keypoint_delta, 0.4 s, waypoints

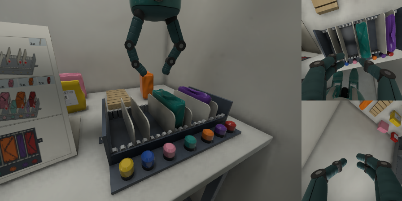R 94 -441 353, -52 50 69, -59 37 -72, 23, tips 0 -21 145, 12 19 146, -12 20 147. L 8 24 233, -1 100 0, 99 1 11, 35, tips 0 27 145, 12 -25 147, -12 -25 147. Base. Head -5 24. Camera 204, 0 41 91, 100 0 0

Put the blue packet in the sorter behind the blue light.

R501500501502500503497503497t500500500i500500500m500500500 L500500500496501500505501501t500500500i500499500m500500500 B507560428
